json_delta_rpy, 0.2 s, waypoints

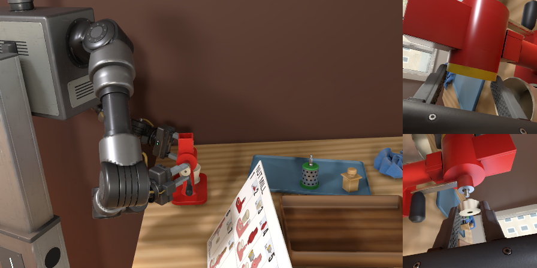R 213 -373 146, 96 -28 0, 0 0 100, 30. L 354 -310 145, 1 -97 -23, -12 23 -97, 64. Base. Camera -780 -957 769, 82 42 -40, 44 -90 -4

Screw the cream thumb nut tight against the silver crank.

{"right": {"position": {"x": 11.9, "y": 4.5, "z": -1.2}, "rotation": {"roll": -0.7, "pitch": -0.2, "yaw": 0.5}, "grip": 0.00}, "left": {"position": {"x": 0.1, "y": -0.2, "z": -0.1}, "grip": 0.49}}
